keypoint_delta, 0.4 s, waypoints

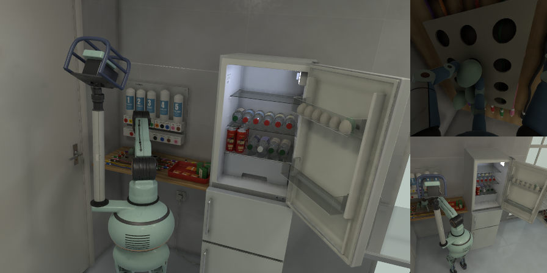R -417 872 2136, 4 94 33, -84 21 -50, 96, tips 0 -46 147, 97 56 127, -7 7 147. Base. Camera 925, 2 31 95, 100 -7 0

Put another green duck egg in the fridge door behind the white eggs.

R514352465487500499511497516t500511499i501500499m504489496 B500500500
